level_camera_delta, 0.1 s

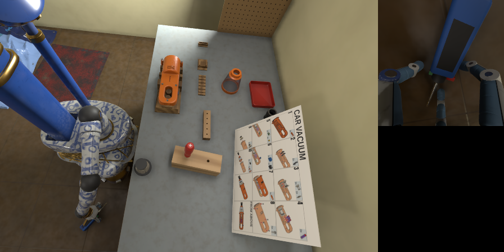R -527 1561 46, 0 100 -1, -66 1 75, 77, tips 0 -47 147, 40 24 147, -40 23 146. Base. Camera 1582, 8 90 44, 100 -8 0

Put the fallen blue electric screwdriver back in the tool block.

R500497500500500500501t500500500i500500500m500500500 B500500500
